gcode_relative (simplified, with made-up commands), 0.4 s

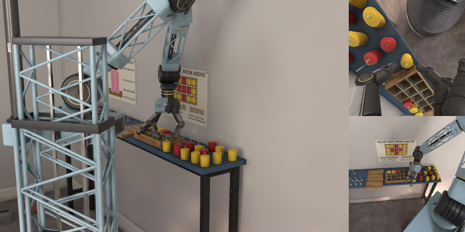R 443 -216 78, -2 2 -100, -21 98 2, 46, tips 0 -36 176, 30 125 157, 0 34 178, -30 116 165. Camera -1497 -778 609, 94 26 -22, 26 -97 0

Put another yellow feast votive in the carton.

G91 G1 X0.2 Y-0.2 Z-24.3 A0.0 B0.0 C0.0 S37.5
M100 (thumb) 0.0 3.7 0.0
M100 (middle) 0.0 -4.3 0.1
M100 (ring) 0.0 3.7 -3.2
